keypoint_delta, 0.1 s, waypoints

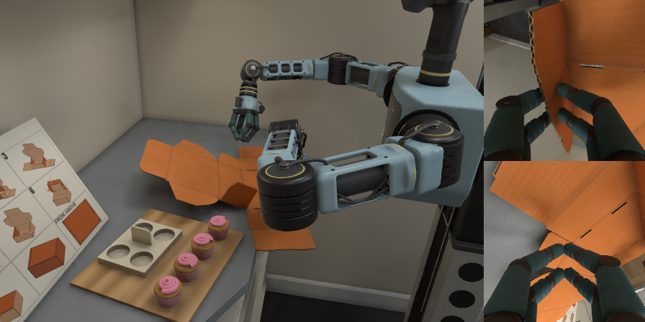R 20 515 1205, -10 85 -51, 77 -26 -59, 0, tips 19 -7 130, 19 6 131, -19 6 131, -19 -7 130. L 174 542 942, 28 86 42, -96 29 4, 0, tips 19 -3 128, 19 -15 129, -19 -15 130, -19 -3 128. Base. Camera 1463, 1 45 89, 100 -3 0

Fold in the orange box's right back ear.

R501499499494503506501501500t500501500i500496498m500496498r500504498 L497502497502500501502499501t500483490i500539468m500540468r500465464 B500499500
